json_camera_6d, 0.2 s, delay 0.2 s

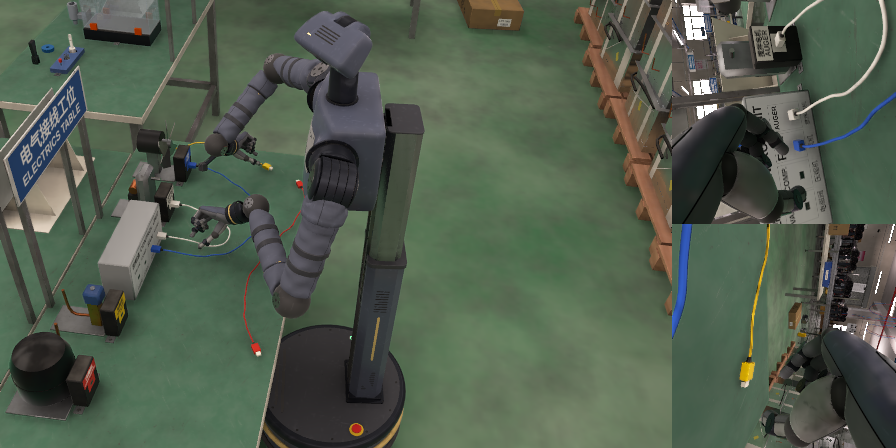R -274 -226 2363, 70 41 59, -24 -65 72, 23, tips 16 20 124, 15 74 125, 6 43 74, -10 40 66, -21 39 60. L -397 43 1989, -67 74 10, 54 58 -61, 23, tips 16 -21 124, 15 -73 126, 7 -44 74, -10 -40 66, -22 -39 59. Base. Camera 1481, 7 -75 -66
{"right": {"position": [-0.274, -0.226, 2.363], "rotation": [-0.679, 0.641, 0.358, -0.235, -0.652, 0.720], "gripper": 0.023, "thumb": [0.016, 0.020, 0.124], "index": [0.015, 0.074, 0.125], "middle": [0.006, 0.043, 0.074], "ring": [-0.010, 0.040, 0.066], "little": [-0.021, 0.039, 0.060]}, "left": {"position": [-0.397, 0.043, 1.989], "rotation": [0.508, 0.353, 0.786, 0.542, 0.577, -0.610], "gripper": 0.023, "thumb": [0.016, -0.021, 0.124], "index": [0.015, -0.073, 0.126], "middle": [0.007, -0.044, 0.074], "ring": [-0.010, -0.040, 0.066], "little": [-0.022, -0.039, 0.059]}, "base": [0.000, 0.000, 0.000]}

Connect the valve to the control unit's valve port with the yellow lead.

{"right": {"position": [-0.263, -0.233, 2.384], "rotation": [-0.696, 0.510, 0.506, 0.069, -0.653, 0.754], "gripper": 0.023, "thumb": [0.015, 0.020, 0.124], "index": [0.015, 0.074, 0.125], "middle": [0.006, 0.043, 0.075], "ring": [-0.010, 0.041, 0.066], "little": [-0.021, 0.039, 0.060]}, "left": {"position": [-0.384, 0.043, 1.987], "rotation": [0.459, 0.330, 0.825, 0.622, 0.544, -0.563], "gripper": 0.023, "thumb": [0.016, -0.020, 0.125], "index": [0.015, -0.073, 0.126], "middle": [0.007, -0.043, 0.074], "ring": [-0.010, -0.040, 0.066], "little": [-0.021, -0.039, 0.059]}, "base": [0.000, 0.000, 0.000]}
